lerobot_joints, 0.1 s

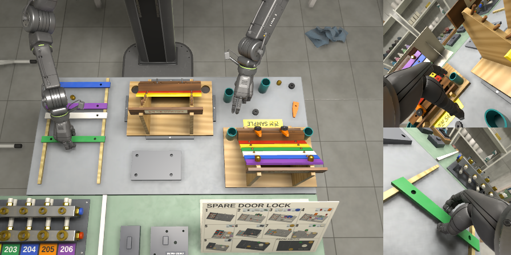R joints 35 30 -42 65 28 -47 26, 621 -260 24, 0 0 -100, 100 0 0, 34, tips 12 16 104, 20 62 106, 5 62 105, -8 34 55, -18 33 50. L joints 90 76 -120 104 47 -23 46, 513 371 152, 10 0 -100, -98 20 -10, 81, tips 13 11 103, 20 -89 104, 6 -90 105, -8 -33 56, -18 -33 50. Torso joints 822. Base. Camera 1010 196 1246, -34 1 -94, 1 100 0
{"right_j1.pos": 35.0, "right_j2.pos": 29.7, "right_j3.pos": -41.7, "right_j4.pos": 65.2, "right_j5.pos": 28.4, "right_j6.pos": -46.6, "right_j7.pos": 25.9, "right_grip.pos": 42, "right_thumb_x.pos": 12.3, "right_thumb_y.pos": 16.1, "right_thumb_z.pos": 104.3, "right_index_x.pos": 19.7, "right_index_y.pos": 62.4, "right_index_z.pos": 105.7, "right_middle_x.pos": 5.4, "right_middle_y.pos": 62.2, "right_middle_z.pos": 105.1, "right_ring_x.pos": -8.4, "right_ring_y.pos": 33.6, "right_ring_z.pos": 55.5, "right_little_x.pos": -18.1, "right_little_y.pos": 32.8, "right_little_z.pos": 50.3, "left_j1.pos": 89.7, "left_j2.pos": 76.2, "left_j3.pos": -120.1, "left_j4.pos": 103.9, "left_j5.pos": 46.7, "left_j6.pos": -23.4, "left_j7.pos": 46.0, "left_grip.pos": 100, "left_thumb_x.pos": 12.7, "left_thumb_y.pos": 10.6, "left_thumb_z.pos": 103.2, "left_index_x.pos": 19.7, "left_index_y.pos": -89.0, "left_index_z.pos": 104.3, "left_middle_x.pos": 5.5, "left_middle_y.pos": -89.5, "left_middle_z.pos": 105.2, "left_ring_x.pos": -8.2, "left_ring_y.pos": -33.4, "left_ring_z.pos": 55.8, "left_little_x.pos": -18.1, "left_little_y.pos": -32.6, "left_little_z.pos": 50.3, "t1.pos": 821.5, "forward.pos": 0.0, "left.pos": 0.0, "turn_left.pos": 0.0}

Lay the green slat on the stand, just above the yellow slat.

{"right_j1.pos": 35.0, "right_j2.pos": 29.7, "right_j3.pos": -41.7, "right_j4.pos": 65.2, "right_j5.pos": 28.4, "right_j6.pos": -46.6, "right_j7.pos": 25.9, "right_grip.pos": 26, "right_thumb_x.pos": 13.3, "right_thumb_y.pos": 23.1, "right_thumb_z.pos": 104.3, "right_index_x.pos": 17.7, "right_index_y.pos": 54.9, "right_index_z.pos": 104.7, "right_middle_x.pos": 3.4, "right_middle_y.pos": 54.7, "right_middle_z.pos": 105.1, "right_ring_x.pos": -8.4, "right_ring_y.pos": 33.6, "right_ring_z.pos": 55.7, "right_little_x.pos": -17.8, "right_little_y.pos": 33.0, "right_little_z.pos": 49.8, "left_j1.pos": 89.7, "left_j2.pos": 76.2, "left_j3.pos": -120.1, "left_j4.pos": 103.9, "left_j5.pos": 46.7, "left_j6.pos": -23.4, "left_j7.pos": 46.0, "left_grip.pos": 100, "left_thumb_x.pos": 12.6, "left_thumb_y.pos": 10.3, "left_thumb_z.pos": 103.3, "left_index_x.pos": 19.7, "left_index_y.pos": -89.0, "left_index_z.pos": 104.2, "left_middle_x.pos": 5.5, "left_middle_y.pos": -89.5, "left_middle_z.pos": 105.3, "left_ring_x.pos": -8.3, "left_ring_y.pos": -33.4, "left_ring_z.pos": 55.6, "left_little_x.pos": -18.0, "left_little_y.pos": -32.6, "left_little_z.pos": 50.3, "t1.pos": 821.5, "forward.pos": 0.0, "left.pos": 0.0, "turn_left.pos": 0.0}
